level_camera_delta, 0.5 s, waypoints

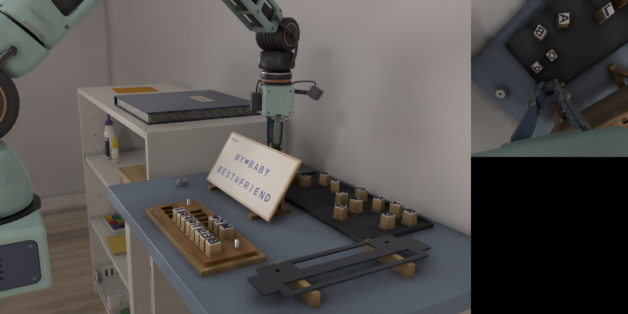R 82 296 980, 0 100 0, 8 0 -100, 20. Base. Camera 333, 0 26 96, 100 0 0

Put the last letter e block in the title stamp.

R500466500500494500490 B500500500
